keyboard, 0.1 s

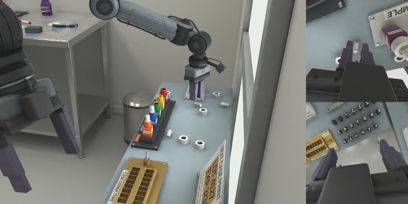R -160 315 398, 30 94 -17, -49 0 -87, 94. L 166 545 1104, 0 100 0, 68 0 73, 21. Base. Camera 586, 0 46 89, 100 -1 0

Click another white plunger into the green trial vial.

L> f3
